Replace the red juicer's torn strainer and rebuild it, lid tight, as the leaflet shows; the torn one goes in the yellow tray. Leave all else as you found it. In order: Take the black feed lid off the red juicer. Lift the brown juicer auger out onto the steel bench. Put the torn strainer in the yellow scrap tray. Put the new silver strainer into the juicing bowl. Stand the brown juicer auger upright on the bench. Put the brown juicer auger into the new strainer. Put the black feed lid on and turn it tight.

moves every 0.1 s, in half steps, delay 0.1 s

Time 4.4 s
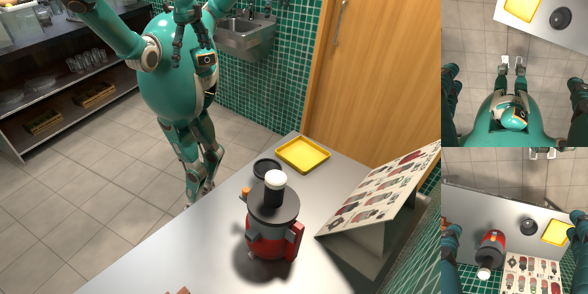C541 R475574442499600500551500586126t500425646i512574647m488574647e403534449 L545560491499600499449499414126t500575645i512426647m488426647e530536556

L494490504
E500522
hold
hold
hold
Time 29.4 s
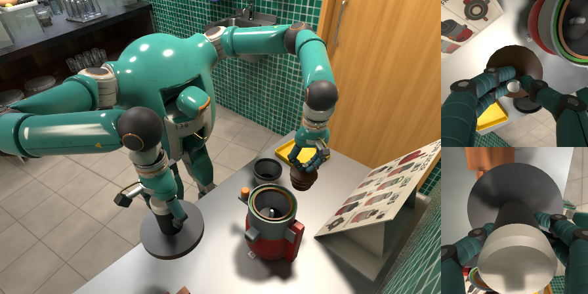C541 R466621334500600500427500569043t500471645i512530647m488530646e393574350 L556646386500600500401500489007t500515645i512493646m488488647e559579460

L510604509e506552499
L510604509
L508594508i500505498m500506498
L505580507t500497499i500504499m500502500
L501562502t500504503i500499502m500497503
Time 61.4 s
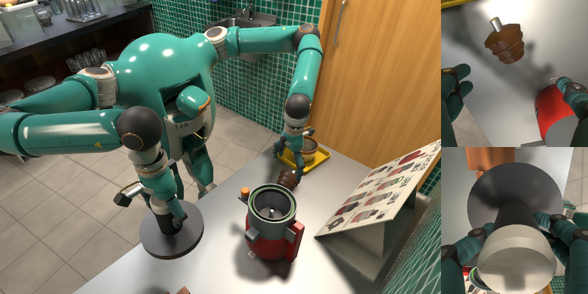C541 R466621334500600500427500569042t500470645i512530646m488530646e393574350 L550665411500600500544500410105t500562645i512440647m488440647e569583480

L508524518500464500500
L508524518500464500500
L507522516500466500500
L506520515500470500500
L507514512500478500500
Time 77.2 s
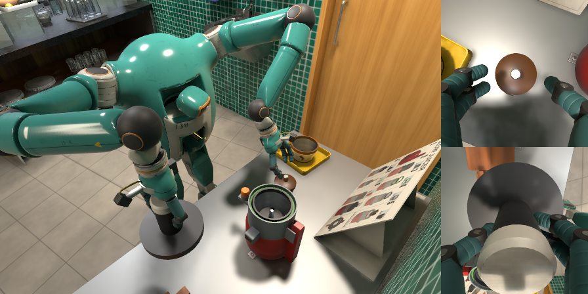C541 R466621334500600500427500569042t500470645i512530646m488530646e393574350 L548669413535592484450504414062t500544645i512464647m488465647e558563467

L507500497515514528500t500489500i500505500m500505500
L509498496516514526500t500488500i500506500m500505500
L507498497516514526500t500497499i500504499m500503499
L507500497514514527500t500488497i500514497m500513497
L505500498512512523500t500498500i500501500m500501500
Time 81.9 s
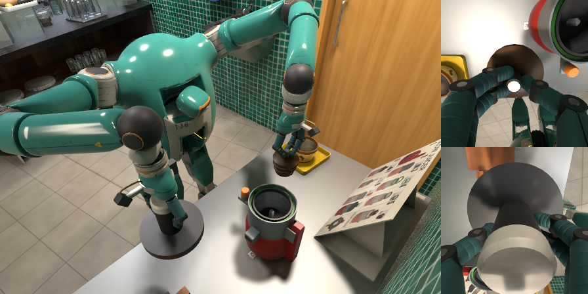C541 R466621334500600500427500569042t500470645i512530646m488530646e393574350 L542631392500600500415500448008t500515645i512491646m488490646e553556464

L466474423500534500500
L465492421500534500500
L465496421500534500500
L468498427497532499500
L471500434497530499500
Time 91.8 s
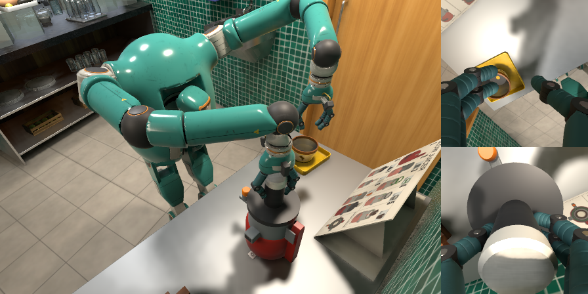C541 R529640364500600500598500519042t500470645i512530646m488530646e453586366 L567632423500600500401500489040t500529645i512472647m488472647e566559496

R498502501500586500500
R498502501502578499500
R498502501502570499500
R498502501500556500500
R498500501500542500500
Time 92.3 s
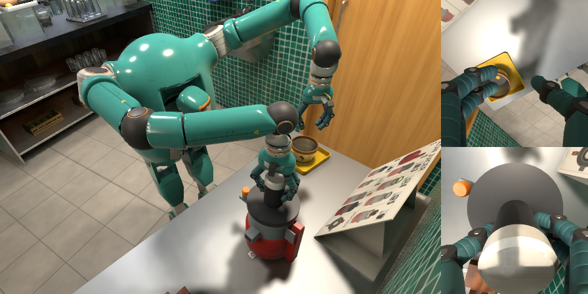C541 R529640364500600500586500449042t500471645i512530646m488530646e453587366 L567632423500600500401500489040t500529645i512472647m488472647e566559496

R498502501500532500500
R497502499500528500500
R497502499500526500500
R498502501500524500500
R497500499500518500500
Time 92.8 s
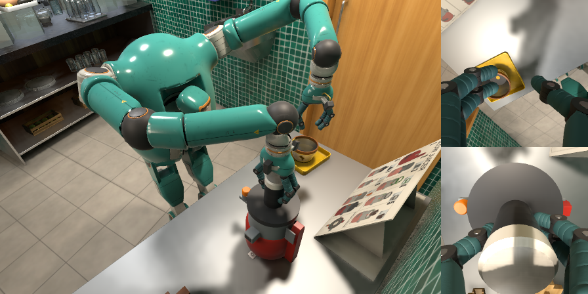C541 R529640364500600500570499428042t500471645i512530646m488530646e453587366 L567632423500600500401500489040t500529645i512472647m488472647e566559496

R497502499500514500500
R497502499500512500500
R497500499500512500500
R497502499501512502500
R497502499501512502500
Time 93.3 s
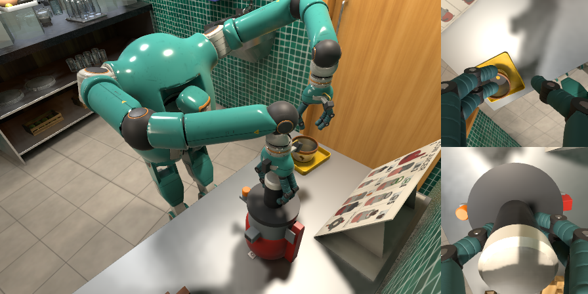C541 R529640364500600500563500422042t500470645i512530646m488530646e454587366 L567632423500600500401500489040t500529645i512472647m488472647e566559496

R497500499500512500500
R497502499500512500500
R497502497500512500500
R495502498500512500500
R495502498500514500500
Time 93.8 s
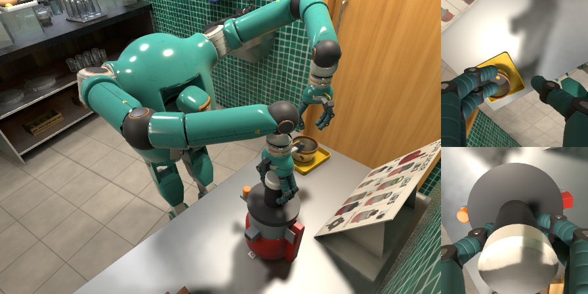C541 R529640365500600500558500418042t500470645i512530646m488530646e454587366 L567632423500600500401500489040t500529645i512472647m488472647e566559496

R500498500500500500500
hold
hold
hold
hold
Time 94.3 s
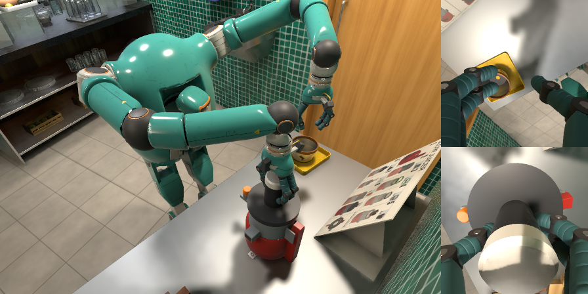C541 R529640365500600500559500419042t500470645i512530646m488530646e454587366 L567631423500600500401500489040t500529645i512472647m488472647e566559496

R497500499t500528490i500476492m500476493
Rt500512497i500490498m500490498
Rt500499500i500501500m500501500
Rt500498500i500502500m500502500
Rt500497500i500502500m500502500
Rt500497500i500503500m500503500
Rt500489500i500510500m500509500
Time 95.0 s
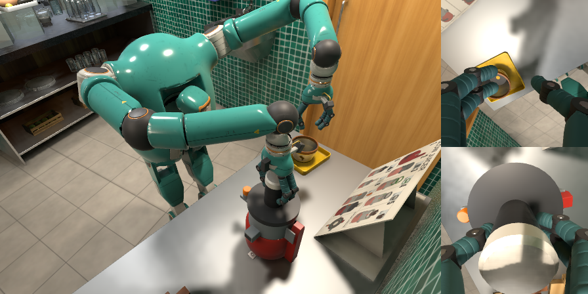C541 R529640365501600500558500418048t500468645i512533647m488533647e453587366 L567631423500600500401500489040t500529645i512472647m488472647e566559496

Rt500484500i500517499m500514500
Ri500513500m500512500
Rt500492500i500507500
Ri500501500
hold
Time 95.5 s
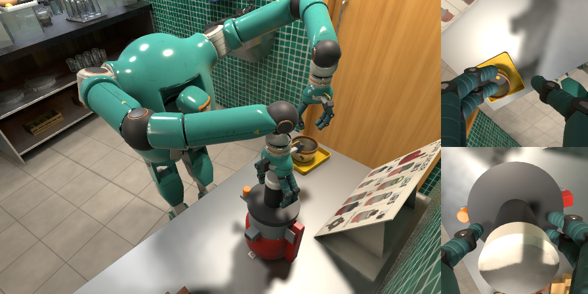C541 R529640365501600500557500418079t500451645i512548646m488547647e453587366 L567632423500600500401500489040t500529645i512472647m488472647e566559496

Rm500501500
R502488499
R502472499
R502446499
R501424497
R499410498
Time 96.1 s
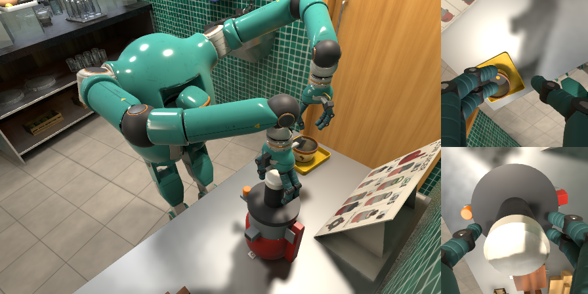C541 R529634365501600500557500418080t500451645i512548646m488548647e454584366 L567632423500600500401500489040t500529645i512472647m488472647e566559496

R500410500
R500430500
R500452500
R500474500
hold
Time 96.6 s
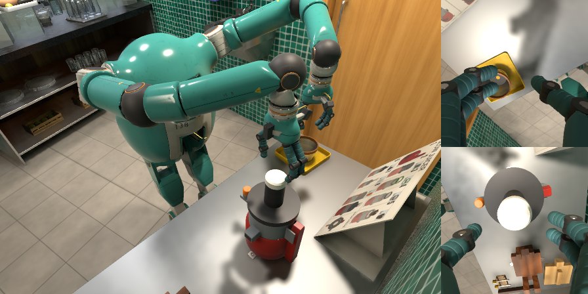C541 R529613364500600500557500418080t500451645i512548646m488548647e456573370 L567632423500600500401500489040t500529645i512472647m488472647e566559496

hold
hold
hold
hold
hold
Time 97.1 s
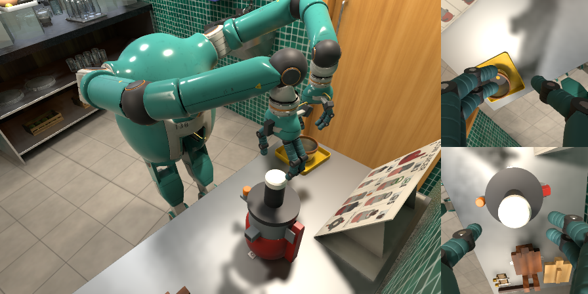C541 R529613365500600500557500418080t500451645i512548646m488548647e456573371 L567631423500600500401500489040t500529645i512472647m488472647e566559496

hold
hold
hold
hold
hold
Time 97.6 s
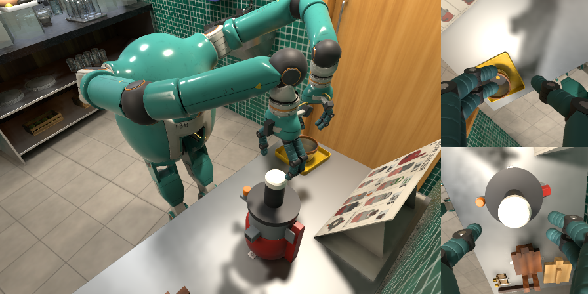C541 R529613365500600500557500418080t500451645i512548646m488548647e456573371 L567631423500600500401500489040t500529645i512472647m488472647e566559496

done
